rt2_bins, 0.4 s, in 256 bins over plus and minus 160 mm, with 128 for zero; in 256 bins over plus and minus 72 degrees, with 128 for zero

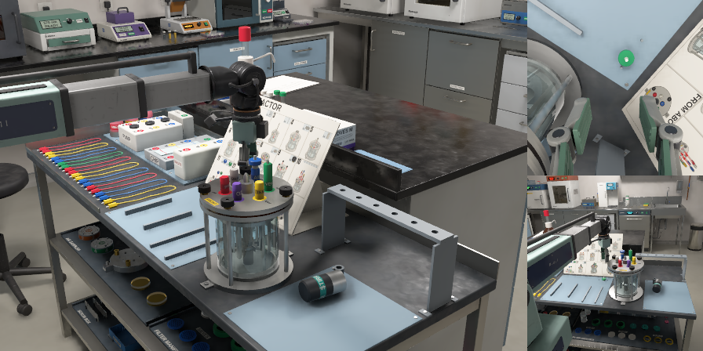R 770 -82 949, 0 0 -100, 80 60 0, 46. Base. Camera -18 -1214 1501, 55 75 -38, 80 -60 -2

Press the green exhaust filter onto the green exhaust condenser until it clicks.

0 133 138 75 128 128 131 133 128 128 128
